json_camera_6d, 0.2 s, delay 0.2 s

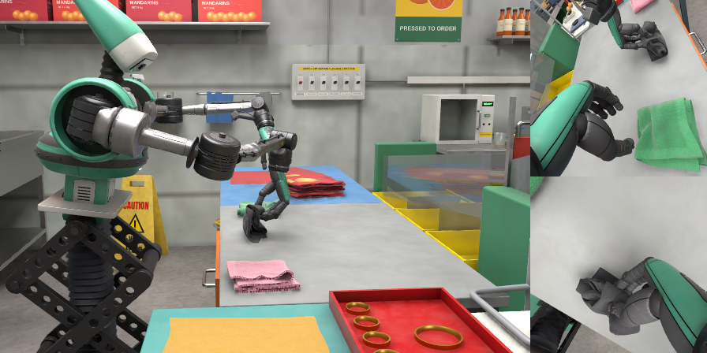R -18 105 1592, -71 71 0, 69 69 22, 4, tips 17 37 124, 22 56 126, 5 55 125, -13 50 122, -27 51 109. L 11 -31 1852, 0 99 17, -41 -15 90, 47, tips 15 -16 124, 21 -78 125, 4 -78 126, -13 -78 122, -28 -80 109. Base. Camera 1240, 0 -99 -17
{"right": {"position": [-0.018, 0.105, 1.592], "rotation": [-0.157, -0.152, 0.976, 0.687, 0.693, 0.219], "gripper": 0.004, "thumb": [0.017, 0.037, 0.124], "index": [0.022, 0.056, 0.126], "middle": [0.005, 0.055, 0.125], "ring": [-0.013, 0.050, 0.122], "little": [-0.027, 0.051, 0.109]}, "left": {"position": [0.011, -0.031, 1.852], "rotation": [-0.912, 0.064, -0.405, -0.410, -0.153, 0.899], "gripper": 0.047, "thumb": [0.015, -0.016, 0.124], "index": [0.021, -0.078, 0.125], "middle": [0.004, -0.078, 0.126], "ring": [-0.013, -0.078, 0.122], "little": [-0.028, -0.080, 0.109]}, "base": [0.000, 0.000, 0.000]}

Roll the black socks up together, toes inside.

{"right": {"position": [0.007, 0.123, 1.597], "rotation": [-0.190, -0.157, 0.969, 0.487, 0.842, 0.232], "gripper": 0.000, "thumb": [0.021, 0.075, 0.104], "index": [0.019, 0.033, 0.115], "middle": [0.004, 0.046, 0.120], "ring": [-0.013, 0.049, 0.122], "little": [-0.027, 0.051, 0.109]}, "left": {"position": [0.011, -0.031, 1.853], "rotation": [-0.912, 0.064, -0.405, -0.410, -0.152, 0.899], "gripper": 0.048, "thumb": [0.015, -0.016, 0.124], "index": [0.021, -0.078, 0.125], "middle": [0.004, -0.078, 0.126], "ring": [-0.012, -0.079, 0.122], "little": [-0.028, -0.080, 0.109]}, "base": [0.000, 0.000, 0.000]}
